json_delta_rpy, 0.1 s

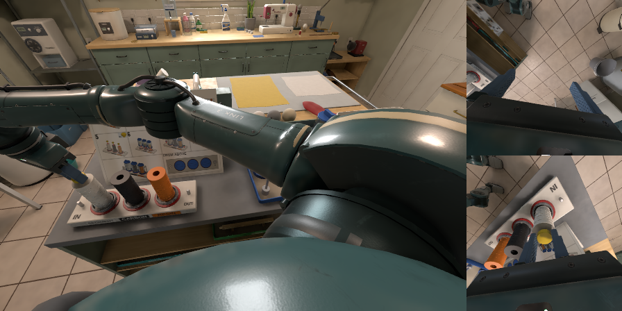R 563 37 1049, 6 -13 -99, 89 46 0, 29. L 330 419 1207, 0 0 -100, 0 100 0, 110. Base. Head -45 46. Camera 87 -57 1404, 49 -49 -72, -71 -71 0

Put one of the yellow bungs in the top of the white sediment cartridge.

{"right": {"position": {"x": -0.1, "y": 0.0, "z": -2.1}, "grip": 0.21}}
